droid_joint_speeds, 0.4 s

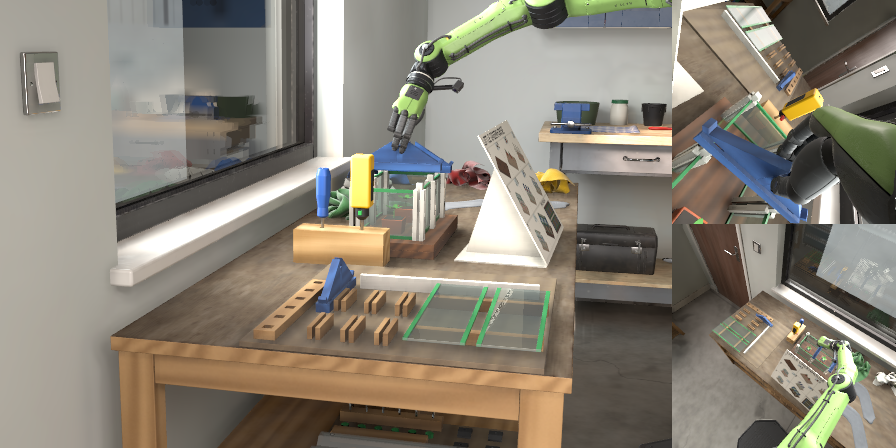R joints -50 84 36 43 66, 242 -789 221, 2 -33 -94, 99 13 -2, 10, tips 15 34 124, 24 59 125, 7 59 125, -10 38 61. Torso joints 841. Base. Camera 2234 -123 451, -91 -37 -19, -38 92 0

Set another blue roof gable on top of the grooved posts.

[0.02, -0.03, -0.01, 0.02, -0.02, 1.00, 0.000, 0.000, 0.000, 0.000, 0.000, 0.000, 0.000, 0.000, 0.000, 0.000, 0.000, 0.000, 0.000, 0.000, 0.000, 0.000]
